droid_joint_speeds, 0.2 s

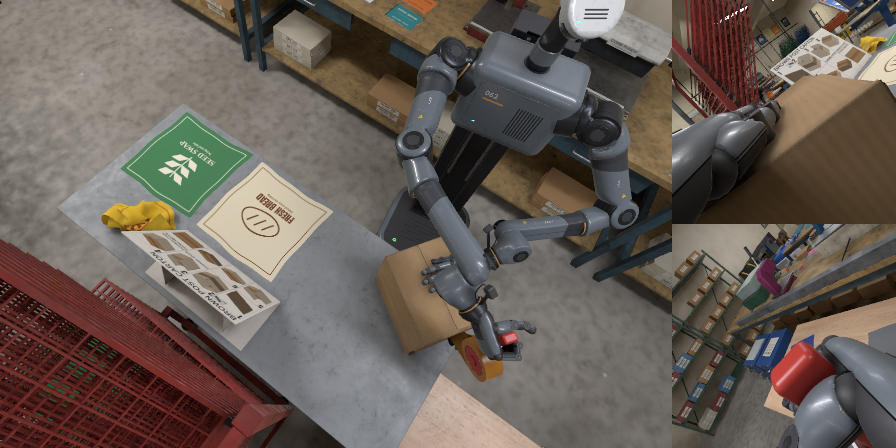R joints 80 14 -59 51 115 -30 53, 700 237 404, -29 94 -17, 93 24 -28, 12, tips 17 5 123, 24 34 75, 6 34 76, -12 30 75. L joints 11 48 -47 119 17 -29 26, 518 51 155, 30 -28 -91, -66 62 -42, 27, tips 53 -105 74, 33 -143 96, 6 -152 99, -22 -145 96. Torso joints 757. Base. Camera 1022 -149 1299, -40 -13 -91, -45 89 7

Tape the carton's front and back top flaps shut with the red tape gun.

[-0.01, 0.02, 0.08, 0.05, 0.14, -0.17, -0.31, 0.88, 0.000, 0.000, 0.000, 0.000, 0.000, 0.000, 0.000, 0.000, 0.000, 0.000, 0.000, 0.000, 0.00, 0.00, 0.00, 0.00, 0.00, -0.01, 0.00, 0.77, 0.000, 0.000, 0.000, 0.000, 0.000, 0.000, 0.000, 0.005, 0.008, 0.000, 0.000, 0.000, 0.000, 0.000, 0.000, 0.00]
